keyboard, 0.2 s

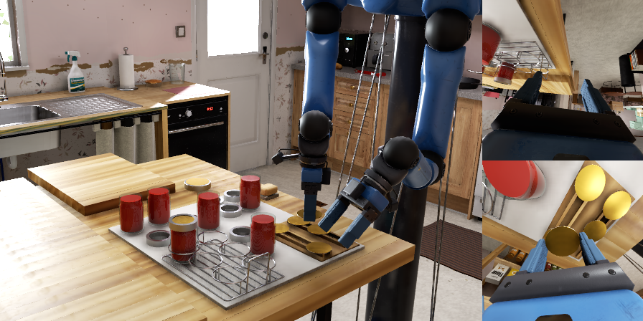R 183 557 1347, 0 100 0, 13 0 99, 63. L 211 517 1131, -63 73 -25, 37 0 -93, 77. Base. Camera 669, 0 30 95, 100 -1 0

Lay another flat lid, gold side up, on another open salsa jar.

R> a34 r15 s9 q14 x3
